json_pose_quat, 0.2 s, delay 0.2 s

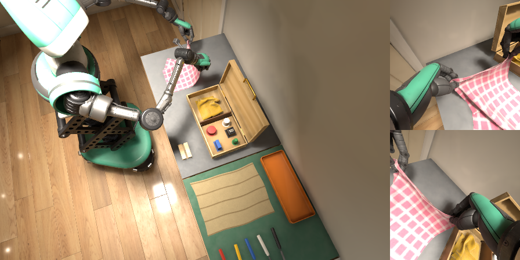R 618 -88 128, 0 -1 -100, 98 19 0, 0, tips 15 40 124, 24 48 125, 6 45 124, -10 43 56, -22 42 51. L 612 118 106, -9 -50 -86, -98 18 0, 0, tips 18 -54 122, 25 -63 125, 7 -56 123, -10 -43 56, -22 -42 51. Base. Camera 311 -826 1230, 13 35 -93, 94 -34 0
{"right": {"position": [0.618, -0.088, 0.128], "rotation": [0.003, 0.635, 0.772, -0.005], "gripper": 0.000, "thumb": [0.015, 0.040, 0.124], "index": [0.024, 0.048, 0.125], "middle": [0.006, 0.045, 0.124], "ring": [-0.010, 0.043, 0.056], "little": [-0.022, 0.042, 0.051]}, "left": {"position": [0.612, 0.118, 0.106], "rotation": [0.202, 0.618, -0.740, 0.170], "gripper": 0.000, "thumb": [0.018, -0.054, 0.122], "index": [0.025, -0.063, 0.125], "middle": [0.007, -0.056, 0.123], "ring": [-0.010, -0.043, 0.056], "little": [-0.022, -0.042, 0.051]}, "base": [0.000, 0.000, 0.000]}

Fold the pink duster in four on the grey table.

{"right": {"position": [0.593, -0.087, 0.104], "rotation": [0.005, 0.635, 0.772, -0.002], "thumb": [0.020, 0.075, 0.106], "index": [0.018, 0.032, 0.117], "middle": [0.004, 0.030, 0.115]}, "left": {"position": [0.602, 0.118, 0.086], "rotation": [0.200, 0.620, -0.739, 0.171], "thumb": [0.020, -0.080, 0.107], "index": [0.021, -0.046, 0.119], "middle": [0.006, -0.043, 0.117], "ring": [-0.010, -0.042, 0.056], "little": [-0.021, -0.041, 0.051]}}
